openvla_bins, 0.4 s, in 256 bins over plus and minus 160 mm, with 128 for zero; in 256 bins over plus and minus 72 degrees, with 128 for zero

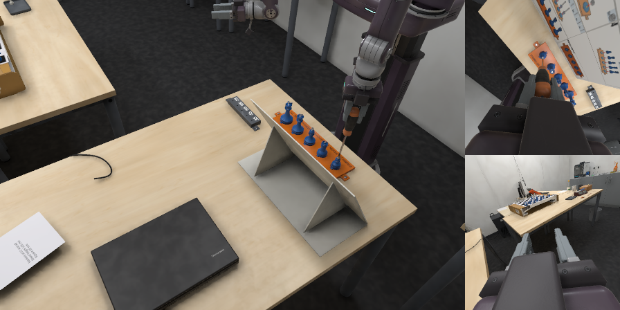R -68 -581 1441, -99 -1 13, 9 -74 67, 50. L 353 -113 1045, 0 66 75, -97 -17 15, 29. Base. Camera 942, 0 -67 -75

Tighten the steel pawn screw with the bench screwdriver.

128 128 128 128 128 128 135 128 128 128 128 69 61 72 128 128 128
